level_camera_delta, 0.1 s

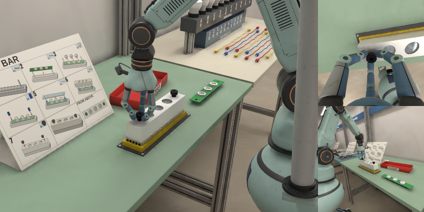R -30 541 1021, -1 100 0, 94 1 35, 22, tips 0 -18 148, 16 10 148, -17 9 148. Base. Camera 647, 2 45 89, 100 -5 0

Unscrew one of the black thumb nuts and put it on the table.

R501501500500444500483t500512492i486490490m515493490 B500500500
